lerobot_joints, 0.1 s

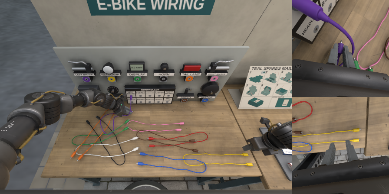R joints 8 77 -30 118 -70 -24 -68, 325 -491 954, 10 2 -99, 10 -99 0, 28. L joints 61 20 -103 55 -26 11 -126, 606 110 831, 18 -55 -81, -95 -30 -1, 14. Torso joints 905. Base. Head 0 52. Camera 126 -1 1595, 62 0 -78, 0 -100 0
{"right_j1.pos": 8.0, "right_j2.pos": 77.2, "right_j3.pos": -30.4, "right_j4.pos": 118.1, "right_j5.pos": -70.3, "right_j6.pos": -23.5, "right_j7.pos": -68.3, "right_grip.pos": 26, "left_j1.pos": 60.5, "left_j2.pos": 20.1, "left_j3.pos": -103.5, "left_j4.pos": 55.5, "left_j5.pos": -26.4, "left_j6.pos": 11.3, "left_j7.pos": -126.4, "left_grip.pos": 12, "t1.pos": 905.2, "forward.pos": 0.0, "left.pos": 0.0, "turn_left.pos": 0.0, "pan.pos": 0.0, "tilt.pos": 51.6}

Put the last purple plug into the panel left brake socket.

{"right_j1.pos": 7.9, "right_j2.pos": 77.3, "right_j3.pos": -30.4, "right_j4.pos": 118.1, "right_j5.pos": -70.2, "right_j6.pos": -23.5, "right_j7.pos": -68.3, "right_grip.pos": 26, "left_j1.pos": 61.9, "left_j2.pos": 28.8, "left_j3.pos": -101.9, "left_j4.pos": 70.4, "left_j5.pos": -28.0, "left_j6.pos": 2.6, "left_j7.pos": -122.2, "left_grip.pos": 0, "t1.pos": 905.2, "forward.pos": 0.1, "left.pos": 0.0, "turn_left.pos": 0.0, "pan.pos": -0.1, "tilt.pos": 51.6}
